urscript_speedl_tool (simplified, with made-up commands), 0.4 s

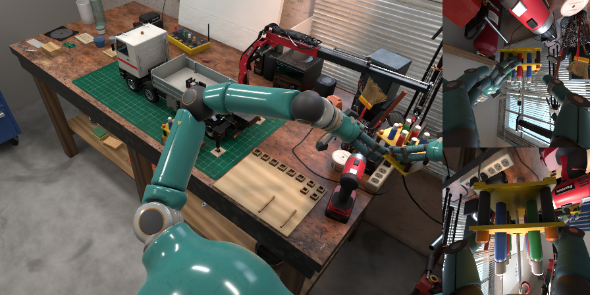R 512 666 703, -31 63 71, -92 0 -40, 72, tips 0 -45 145, 12 36 146, -12 51 146. L 380 605 670, 81 56 18, -22 0 98, 90, tips 0 54 146, 12 -53 147, -12 -53 147. Base. Camera 1735, 0 69 73, 100 0 0

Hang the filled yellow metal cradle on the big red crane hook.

right: speedl(in_tool([-0.001, 0.026, 0.001, 0.00, 0.00, 0.00]), a=5)
right: rq_move(140)
right: set_thumb([0.000, 0.000, 0.000])
right: set_index([0.000, 0.000, 0.000])
right: set_middle([0.000, 0.000, 0.000])
left: speedl(in_tool([0.000, 0.000, 0.000, 0.00, 0.00, 0.00]), a=5)
left: rq_move(72)
left: set_thumb([0.000, 0.000, 0.000])
left: set_index([0.000, 0.000, 0.000])
left: set_middle([0.000, 0.000, 0.000])
set_base([0.000, 0.000, 0.000])
